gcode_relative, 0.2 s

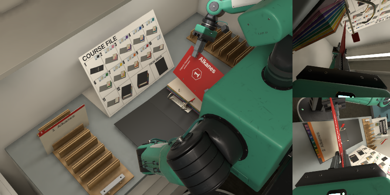R 486 -318 1030, -13 66 -74, 15 75 64, 13. L 347 -237 967, 84 -44 32, 15 75 64, 2. Base. Camera -86 574 2086, 42 -43 -79, -72 -70 0

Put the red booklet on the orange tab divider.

T1 G91 G1 X0.1 Y0.6 Z-0.2 A0.0 B0.0 C0.0 S32.2
T2 G91 G1 X0.0 Y0.0 Z0.0 A0.0 B0.0 C0.0 S0.0
